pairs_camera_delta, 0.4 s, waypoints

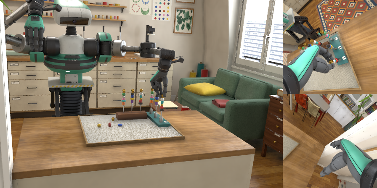R -442 -205 1264, -5 97 25, 30 25 -92, 96, tips 15 -12 123, 21 106 124, 4 106 125, -13 107 122, -28 104 102. L 113 5 1540, 13 99 -5, 51 -11 -86, 9, tips 16 -35 125, 24 -60 125, 6 -59 125, -10 -43 56, -22 -42 51. Base. Camera 563, 5 -97 -25

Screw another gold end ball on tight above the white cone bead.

R: position x=-1 y=+0 z=+0 rotation rx=+0.1 ry=+0.0 rz=+0.0 | L: position x=-1 y=-1 z=+1 rotation rx=+0.3 ry=+5.8 rz=+1.4 grip=-9 thumb thumb_x=-2 thumb_y=-12 thumb_z=-4 index index_x=-1 index_y=+4 index_z=-1 middle middle_x=+0 middle_y=+5 middle_z=-3 ring ring_x=+0 ring_y=+0 ring_z=+0 little little_x=+1 little_y=+0 little_z=+0
